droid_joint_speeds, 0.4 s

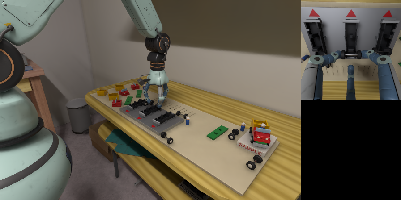R joints 1 33 106 1 34 -62, 475 -2 64, 1 1 -100, 49 87 1, 46, tips 0 -33 146, 30 18 147, -21 12 145. Torso joints 290. Base. Camera -1 -508 384, 59 69 -41, 75 -66 -2

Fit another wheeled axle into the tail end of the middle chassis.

[0.00, 0.06, -0.02, -0.01, -0.02, 0.00, 0.78, 0.000, 0.000, 0.000, 0.000, 0.000, 0.000, 0.000, 0.000, 0.000, 0.000, 0.000, 0.000, 0.000]
